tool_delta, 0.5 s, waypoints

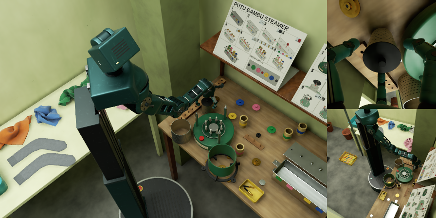R 104 1549 1224, 0 100 0, -30 0 -95, 92, tips 0 -54 153, 47 27 153, -47 27 152. Base. Camera 1648, -8 79 61, 99 11 0

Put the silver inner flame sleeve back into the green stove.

R500500512500500500501t500500500i500500500m500500500 B500500500
